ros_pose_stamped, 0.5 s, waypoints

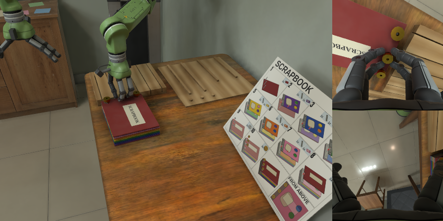R 549 -300 197, 0 0 -100, -7 100 0, 126, tips 18 -100 127, 18 103 129, -18 101 129, -18 -103 128. L 546 21 61, 0 0 -100, -76 -65 0, 12, tips 19 14 147, 18 -14 147, -18 -14 146, -18 14 147. Base. Camera 1448 226 654, -81 -3 -59, -4 100 0
right_pose: {position: {x: 0.5488, y: -0.2998, z: 0.1973}, orientation: {x: -0.037, y: 0.999, z: -0.001, w: 0.001}}
right_gripper: {position: 0.1261}
right_thumb: {thumb_x: 0.0185, thumb_y: -0.0998, thumb_z: 0.1275}
right_index: {index_x: 0.0184, index_y: 0.1028, index_z: 0.1288}
right_middle: {middle_x: -0.0184, middle_y: 0.1012, middle_z: 0.1293}
right_ring: {ring_x: -0.0184, ring_y: -0.1025, ring_z: 0.1284}
left_pose: {position: {x: 0.5460, y: 0.0210, z: 0.0607}, orientation: {x: -0.908, y: 0.418, z: -0.001, w: 0.002}}
left_gripper: {position: 0.0118}
left_thumb: {thumb_x: 0.0187, thumb_y: 0.0139, thumb_z: 0.1467}
left_index: {index_x: 0.0184, index_y: -0.0139, index_z: 0.1467}
left_middle: {middle_x: -0.0184, middle_y: -0.0144, middle_z: 0.1463}
left_ring: {ring_x: -0.0184, ring_y: 0.0140, ring_z: 0.1467}
base: {forward: 0.0000, left: 0.0000, turn_left: 0.000}

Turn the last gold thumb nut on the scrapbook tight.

right_pose: {position: {x: 0.5485, y: -0.2993, z: 0.1976}, orientation: {x: -0.038, y: 0.999, z: -0.002, w: -0.003}}
right_thumb: {thumb_x: 0.0185, thumb_y: -0.1006, thumb_z: 0.1267}
right_middle: {middle_x: -0.0184, middle_y: 0.1019, middle_z: 0.1288}
left_pose: {position: {x: 0.5463, y: 0.0211, z: 0.0608}, orientation: {x: -0.990, y: -0.144, z: 0.000, w: 0.003}}
left_gripper: {position: 0.0016}
left_thumb: {thumb_x: 0.0187, thumb_y: 0.0089, thumb_z: 0.1467}
left_index: {index_x: 0.0184, index_y: -0.0089, index_z: 0.1467}
left_middle: {middle_x: -0.0184, middle_y: -0.0104, middle_z: 0.1463}
left_ring: {ring_x: -0.0184, ring_y: 0.0090, ring_z: 0.1467}
base: {forward: -0.0001, left: 0.0000, turn_left: 0.000}
